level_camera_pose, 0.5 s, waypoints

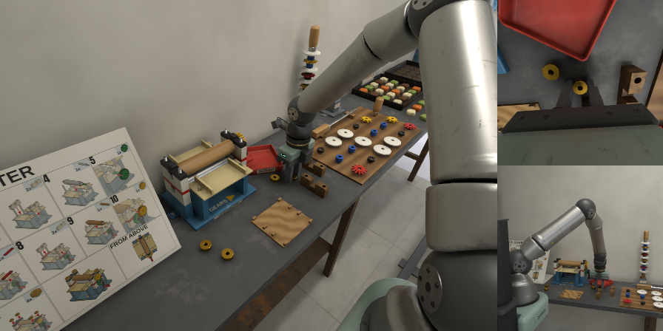R 146 555 654, 0 100 0, 72 0 70, 25. Base. Camera 569, 1 62 78, 100 -2 0
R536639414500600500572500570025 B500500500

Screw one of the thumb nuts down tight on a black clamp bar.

R536632414500600500572500570015
